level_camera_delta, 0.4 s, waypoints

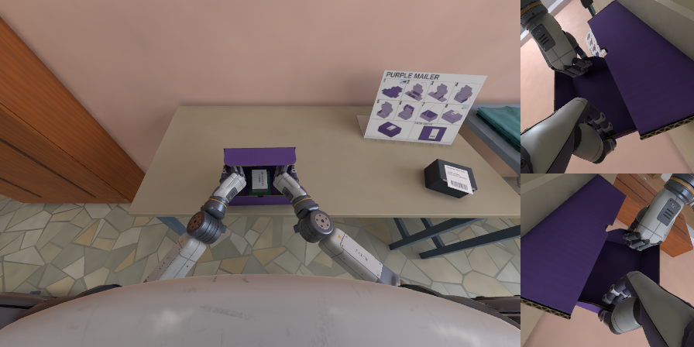R 100 480 373, 27 8 96, -95 -15 28, 0, tips 15 36 124, 21 49 123, 3 51 125, -13 54 120, -29 51 109. L -106 480 372, -29 7 95, -94 15 -30, 0, tips 14 -33 124, 21 -46 123, 5 -49 125, -12 -54 121, -27 -49 109. Base. Head 0 54. Camera 1402, 0 81 58, 100 0 0

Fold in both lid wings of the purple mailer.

R500512496510500500500t502516494i499495498m501494497r500500500l501498499 L500513495509501500500t503483495i499505498m500506497r500500500l501501499 B500500500 E499500
